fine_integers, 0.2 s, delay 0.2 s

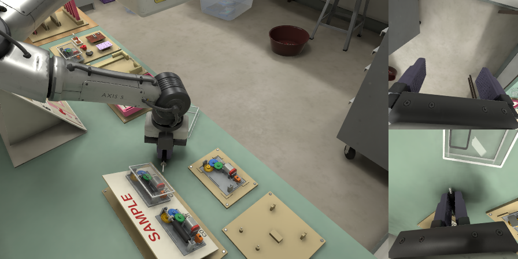R 369 -289 21, -10 -13 -99, 61 78 -16, 11. L 625 384 253, 0 0 -100, 0 -100 0, 94. Camera 786 -500 571, -56 41 -72, 62 79 -3
36949,-28923,2143,-9998,-29146,2328,1052,62523,38409,25290,31414,10,-4,9400

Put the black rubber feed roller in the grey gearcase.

38642,-28376,5245,-13878,-27552,2152,0,62526,38395,25291,31413,9,-3,9400
